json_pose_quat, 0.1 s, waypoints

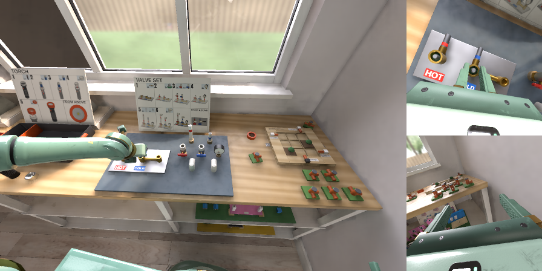R 237 -531 30, 98 -20 -7, -20 -98 -3, 110. L 484 370 69, 49 15 -86, 29 -96 0, 23. Camera 145 14 596, 69 12 -71, 18 -98 0
{"right": {"position": [0.237, -0.531, 0.030], "rotation": [0.057, 0.726, -0.087, 0.679], "gripper": 0.110}, "left": {"position": [0.484, 0.370, 0.069], "rotation": [0.041, -0.954, -0.139, -0.263], "gripper": 0.023}}

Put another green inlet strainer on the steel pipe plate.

{"left": {"position": [0.484, 0.366, 0.073], "rotation": [0.055, -0.947, -0.193, -0.251], "gripper": 0.024}}
